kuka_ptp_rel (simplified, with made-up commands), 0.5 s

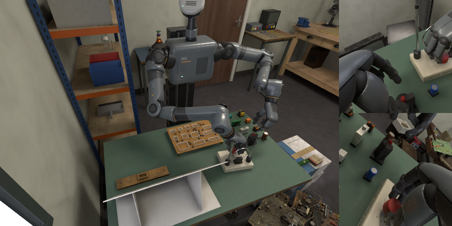R joints 41 19 -40 92 58 -73 -30, 568 59 68, 7 1 -100, 13 99 2, 24, tips 17 26 123, 25 66 125, 6 67 125, -14 60 121. L joints 6 78 -19 130 66 -49 51, 505 230 125, -10 -40 -91, -99 8 8, 22, tips 17 -20 124, 26 -72 125, 6 -44 75, -13 -40 67. Torso joints 690. Base. Camera 1051 -419 797, -74 21 -63, 28 96 -1

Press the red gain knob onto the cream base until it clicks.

R: PTP_REL {A1 -0.79, A2 -0.26, A3 -0.68, A4 -1.09, A5 -0.41, A6 1.39, A7 -0.97}
R: GRIP(8.6)
L: GRIP(21.7)
